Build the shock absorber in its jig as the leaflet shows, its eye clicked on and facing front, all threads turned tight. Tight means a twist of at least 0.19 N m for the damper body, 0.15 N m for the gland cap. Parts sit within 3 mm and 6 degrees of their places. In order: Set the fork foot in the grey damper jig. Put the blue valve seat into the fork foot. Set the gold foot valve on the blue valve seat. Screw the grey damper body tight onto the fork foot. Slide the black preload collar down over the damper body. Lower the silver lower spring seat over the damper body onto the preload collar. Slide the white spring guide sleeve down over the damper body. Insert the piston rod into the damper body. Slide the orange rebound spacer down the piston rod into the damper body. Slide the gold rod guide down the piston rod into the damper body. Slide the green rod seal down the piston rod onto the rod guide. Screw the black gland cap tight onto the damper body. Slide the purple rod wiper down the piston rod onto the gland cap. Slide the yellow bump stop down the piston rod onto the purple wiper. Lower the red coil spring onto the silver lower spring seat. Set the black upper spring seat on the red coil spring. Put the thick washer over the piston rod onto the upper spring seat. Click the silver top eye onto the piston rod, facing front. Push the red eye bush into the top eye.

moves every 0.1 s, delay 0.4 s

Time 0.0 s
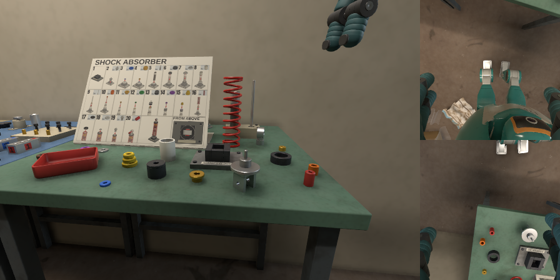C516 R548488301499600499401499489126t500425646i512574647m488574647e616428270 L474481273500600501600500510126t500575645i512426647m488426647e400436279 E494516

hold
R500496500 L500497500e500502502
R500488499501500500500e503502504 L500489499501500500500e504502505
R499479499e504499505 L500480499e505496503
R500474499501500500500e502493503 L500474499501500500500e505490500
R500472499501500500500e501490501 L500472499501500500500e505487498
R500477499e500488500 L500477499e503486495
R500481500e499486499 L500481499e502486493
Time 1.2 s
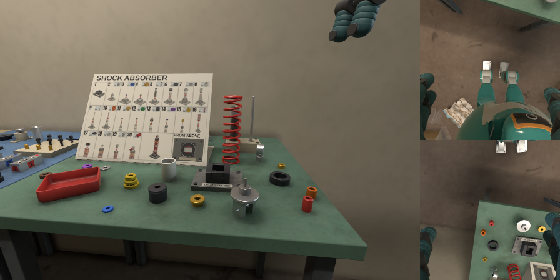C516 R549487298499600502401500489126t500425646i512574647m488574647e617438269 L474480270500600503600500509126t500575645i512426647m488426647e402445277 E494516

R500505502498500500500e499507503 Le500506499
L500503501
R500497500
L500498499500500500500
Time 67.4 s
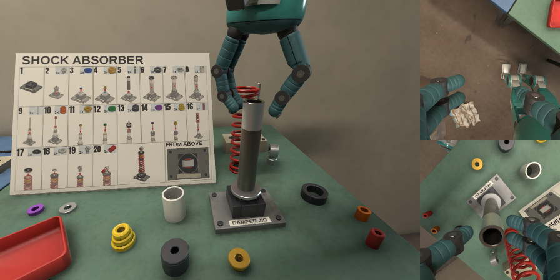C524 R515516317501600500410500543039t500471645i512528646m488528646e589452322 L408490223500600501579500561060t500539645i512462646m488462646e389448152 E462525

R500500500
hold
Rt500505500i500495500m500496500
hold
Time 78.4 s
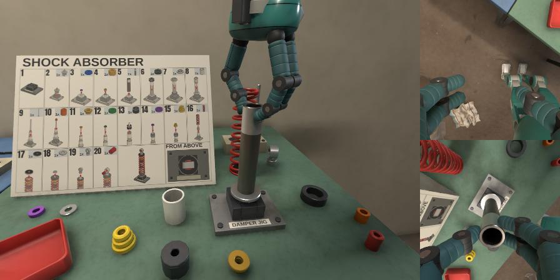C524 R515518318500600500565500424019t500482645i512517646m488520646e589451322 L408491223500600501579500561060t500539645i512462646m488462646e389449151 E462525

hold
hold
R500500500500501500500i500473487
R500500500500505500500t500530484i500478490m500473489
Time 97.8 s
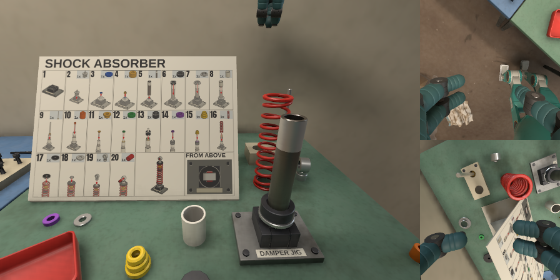C524 R527489356496600504473502404048t500467630i512532630m488532631e593444318 L408491223500600501579500561060t500539645i512462646m488462646e389449151 E462525

hold
hold
B500500500
E492500
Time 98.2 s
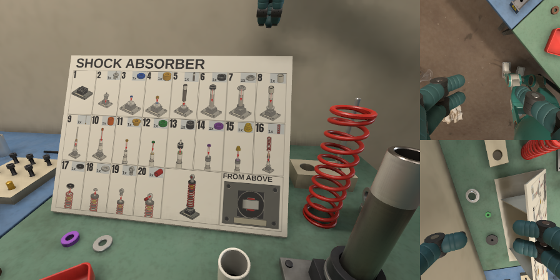C525 R527489356496600503473502404048t500467630i512532630m488532631e593444317 L408491223500600500579500561060t500539645i512462646m488462646e389448151 E462525

E477500
E465500
E469500
hold
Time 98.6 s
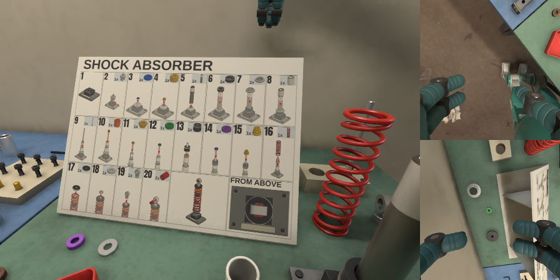C524 R527489356496600504473502404048t500467630i512532630m488532631e593444318 L408491223500600501579500561060t500539645i512462646m488462646e389449152 E462525

hold
hold
hold
hold
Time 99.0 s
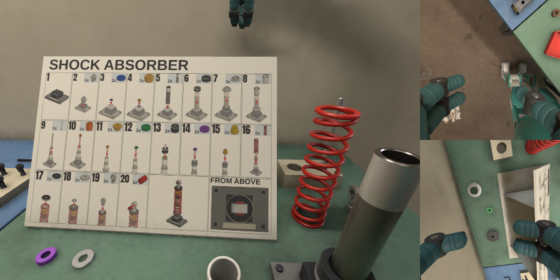C524 R512489358495600503484502401048t500467630i512532630m488532631e582444328 L409491212500600501572500569060t500539645i512462646m488462646e398449140 E456525

hold
R501503502500504500500
R501507505500508500500
R502512507500513500500
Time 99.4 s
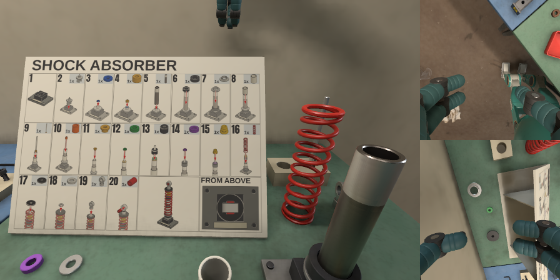C524 R509489358495600503486502401048t500467630i512532630m488532631e579444330 L409491210500600500570500571060t500539645i512462646m488462646e401449137 E454525

R503515509501517500500
R503516510501518501500
R503515510500518501500
R503515510500519501500
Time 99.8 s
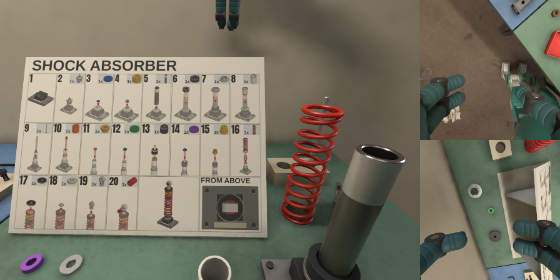C524 R509490359495600503480502402048t500467630i512532630m488532631e579445330 L409491210500600501570500571060t500539645i512462646m488462646e401449137 E454525

R503518510501519500500
R503525510501518500500
R503533509501517500500
R503538509501518501500
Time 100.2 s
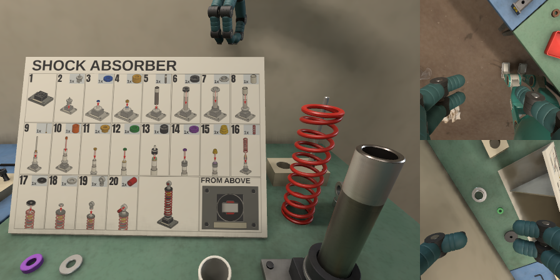C524 R510497363496600504455502411048t500467630i512532630m488532631e580446330 L409491210500600501570500571060t500539645i512462646m488462646e401449137 E454525

R502541510501518501500
R502542510501518500500
R502543508501518500500e494510504
R503547507501515501500
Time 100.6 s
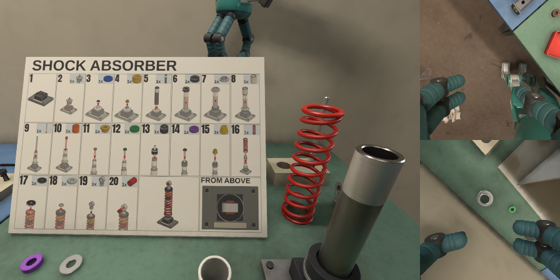C524 R511508368498600506432503427048t500467630i512532630m488532631e579449331 L409491210500600501570500571060t500539645i512462646m488462646e401449137 E454525

R503549507501512501500
R502549505500509500500
R501545503500506500500
R500533501501503500500
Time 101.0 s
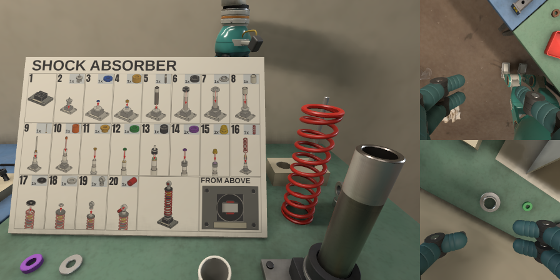C524 R512526372499600507414503448048t500467630i512532630m488532631e577454333 L409491210500600501570500571060t500539645i512462646m488462646e401449137 E454525

R500519501
R500508501
hold
hold
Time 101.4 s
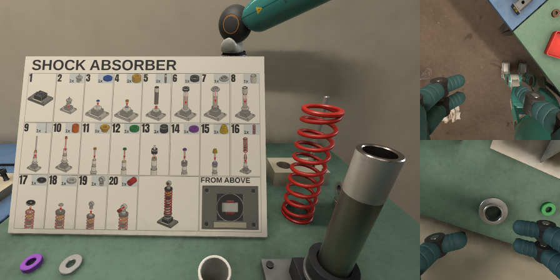C524 R513547374500600508408503462048t500467630i512532630m488532631e573462335 L409491210500600501570500571060t500539645i512462646m488462646e401448137 E454525

R500500499
hold
R500500500
R499503502
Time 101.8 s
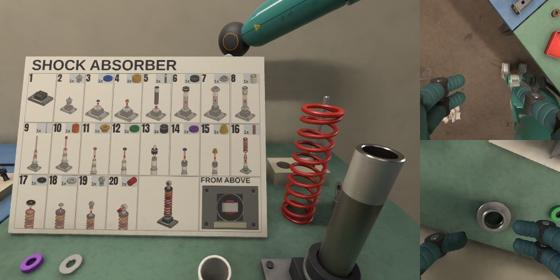C524 R513553375500600509407503462048t500467630i512532630m488532631e572465336 L409490210500600501570500571060t500539645i512462646m488462646e401448137 E454525

R498507503
R498514503
R498520503500500501500
R498524501
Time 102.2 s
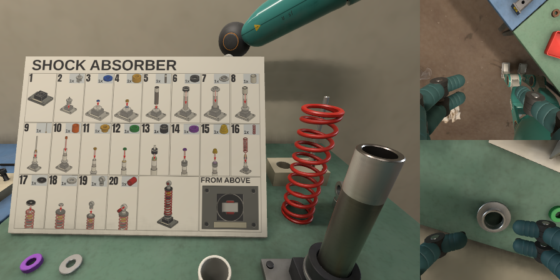C524 R513553375500600509407503462048t500467630i512532630m488532631e572465336 L409491210500600501570500571060t500539645i512462646m488462646e401449137 E454525

R499523500
R500517500
R501510500
R500505500
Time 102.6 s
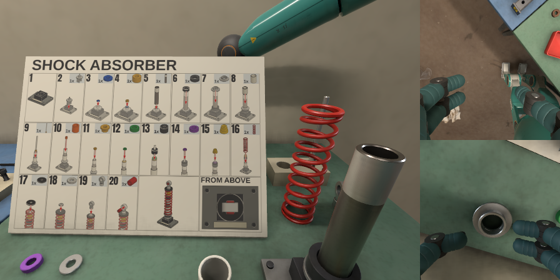C524 R512560376499600508407503463048t500467630i512532630m488532631e570468337 L409491210500600501570500571060t500539645i512462646m488462646e401448137 E454525

hold
hold
hold
Rt500504500i500495501m500495500
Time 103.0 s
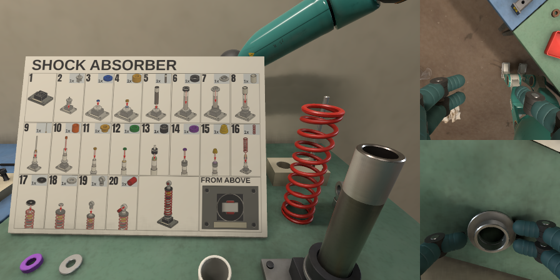C524 R512566376499600509407503463048t500467630i512532630m488532631e568472337 L409491210500600501570500571060t500539645i512462646m488462646e401448137 E454525

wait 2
Rt500506500i500495500m500494500
Ri500495500m500494500
Ri500495500
Rt500498499i500500501m500499499
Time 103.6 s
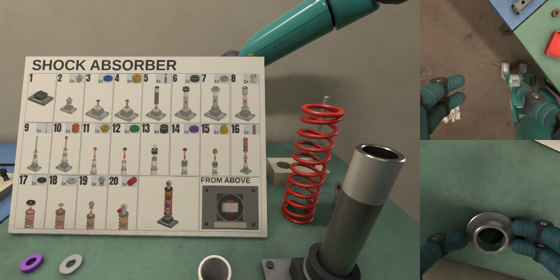C524 R512566376499600509407502463043t500469630i512529631m488529631e568473337 L409491210500600501570500571060t500539645i512462646m488462646e401448137 E454525

Rt500500499i500501500m500498499
R500501500t500503498i500499499m500496498
Rt500505498i500498499
Rm500496498
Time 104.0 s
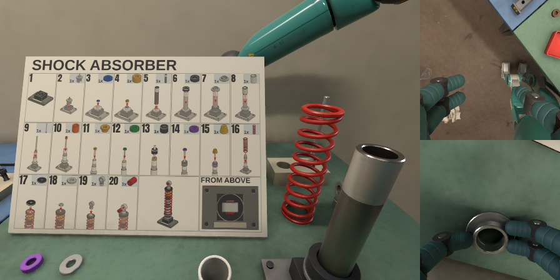C524 R512566376499600508407503463034t500474630i512524630m488525631e568473337 L409491210500600500570500571060t500539645i512462646m488462646e401449137 E454525

R500501500t500505499i500497500m500494499
Rm500494498
hold
Ri500497499
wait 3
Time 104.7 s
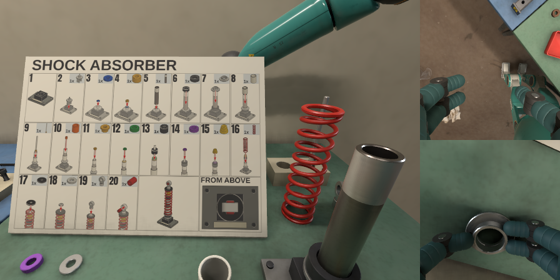C524 R512566376499600509407503463031t500474629i512522630m488524631e568473337 L409491210500600501570500571060t500539645i512462646m488462646e401448137 E454525

R500495500
R500487500
R499473499500498500500t500503499i500499500m500496499
R499462498499495500500
R499453496499491500500
R499449495499489499500t500504499i500498500m500495499
R499447494498488499500
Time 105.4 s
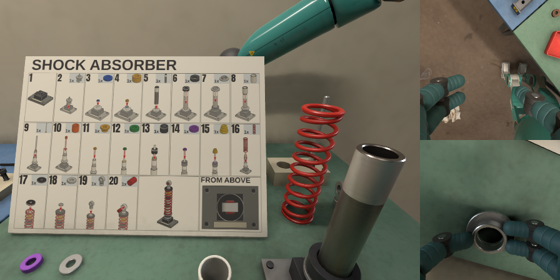C524 R512564376499600509407503462031t500474629i512522630m488523631e569471337 L409491210500600500570500571060t500539645i512462646m488462646e401448137 E454525

R499448493498488499500t500505498i500497499
R499448491498488499500m500494498
R498449489498488500500t500506498
R498450486499488500500i500497498
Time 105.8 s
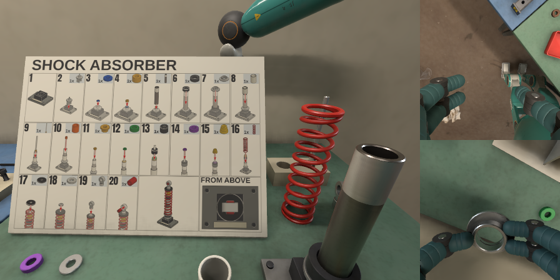C524 R512545374499600508413503452031t500474630i512522630m488523631e574462335 L409490210500600501570500571060t500539645i512462646m488462646e401448137 E454525

R498450483499489499500e505481494
R497452479498489499500t500506497
R497455477498488499500
R497465472499489499500
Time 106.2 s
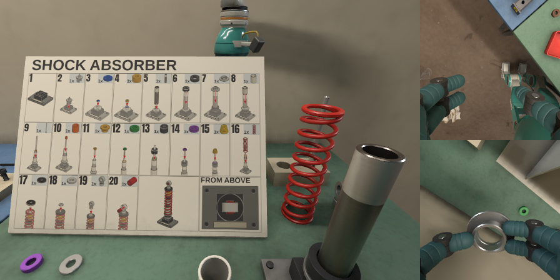C524 R511522370498600505423502436031t500474630i512521631m488523631e578454333 L409491210500600500570500571060t500539645i512462646m488462646e401449137 E454525

R497473469499491499500
R497482475499493499500t500504498i500498499m500495498
R498489484499495500500
R499495493499498500500
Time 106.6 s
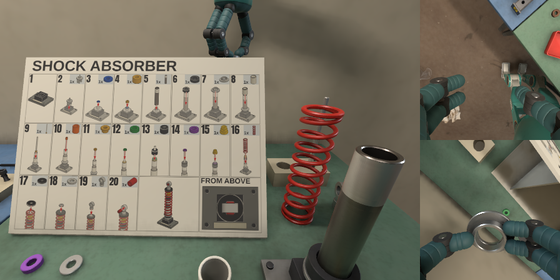C524 R510501361498600503436501423031t500474630i512521630m488523631e580447331 L409491210500600500570500571060t500539645i512462646m488462646e401449137 E454525

hold
hold
hold
hold
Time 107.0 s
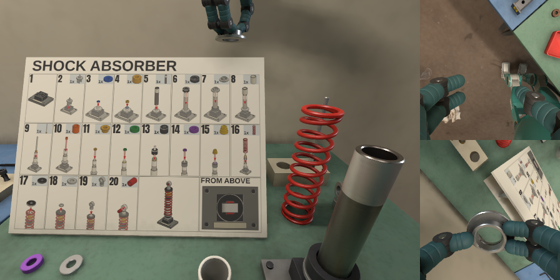C524 R510492350499600503445501416031t500474630i512521630m488523631e581445329 L409491210500600500570500571060t500539645i512462646m488462646e401449137 E454525

B497502500
B489507500
B478514500
B466521499
B457526499
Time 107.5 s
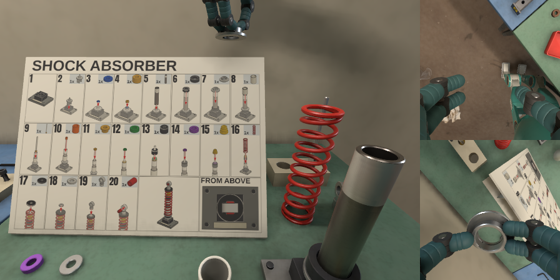C524 R509492350499600502445501416031t500474630i512521630m488523631e581445329 L409491210500600501570500571060t500539645i512462646m488462646e401449137 E454525

B451530499
B449532499
B449532499
B452530499
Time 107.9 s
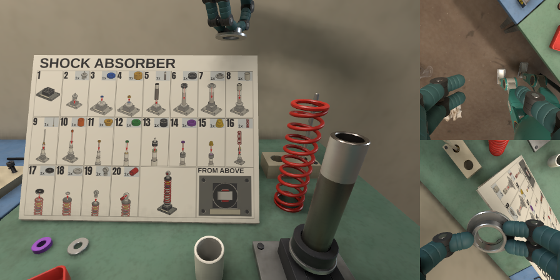C525 R509492350499600501445501416031t500474630i512521630m488523631e582445326 L409491210500600500570500571060t500539645i512462646m488462646e401448133 E454525

B458526499
B466521499
B477514500
B488507500
